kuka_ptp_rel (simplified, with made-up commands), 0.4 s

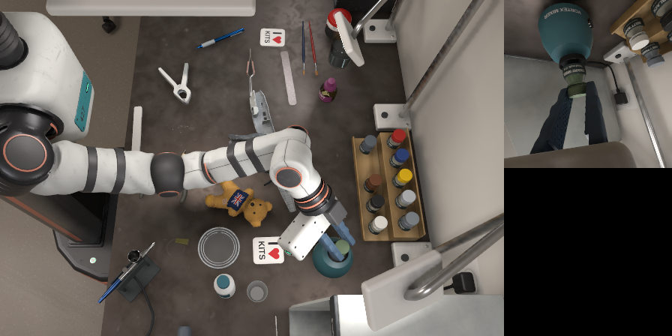R joints 50 -8 69 -36 -82 37, 634 -261 116, 55 -46 -69, 64 77 0, 27. Torso joints 626. Camera 448 -444 917, 1 39 -92, 100 0 1

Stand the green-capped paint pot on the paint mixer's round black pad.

PTP_REL {A1 -0.52, A2 0.04, A3 -0.30, A4 -0.04, A5 0.71, A6 0.41}
GRIP(20.7)
